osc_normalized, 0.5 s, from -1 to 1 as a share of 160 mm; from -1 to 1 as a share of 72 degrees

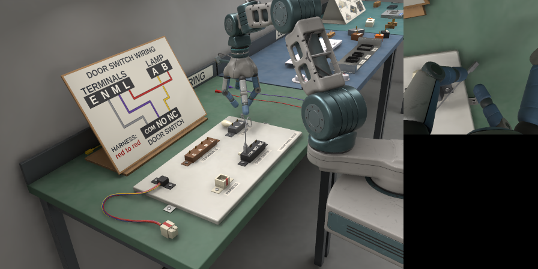R 612 -67 63, -4 4 -100, -69 -72 0, 20, tips 0 -20 158, 124 0 138, 0 19 158, -124 0 138. Base. Camera -187 862 601, 65 -60 -47, -70 -71 -8

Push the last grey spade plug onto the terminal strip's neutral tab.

[-0.002, 0.000, -0.093, 0.000, 0.000, 0.000, 0.75, 0.000, 0.000, 0.000, 0.000, 0.000, 0.000, 0.000, 0.000, 0.000, 0.000, 0.000, 0.000, 0.000, 0.000, 0.000]
